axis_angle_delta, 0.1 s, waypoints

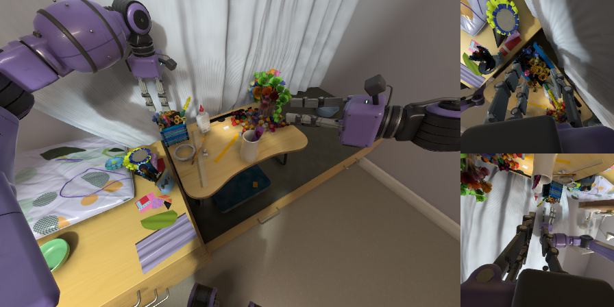R 581 -53 987, 32 89 -32, -93 36 6, 20. L 652 422 905, 1 5 -100, 95 30 2, 57. Camera 205 21 1244, 61 17 -77, 27 -96 0

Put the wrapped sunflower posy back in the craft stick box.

right position: -0.1 -0.1 0.0; rotation: 0.82 -0.17 0.55 0.1
left position: -5.7 -5.5 4.4; rotation: 0.56 -0.83 0.01 0.2
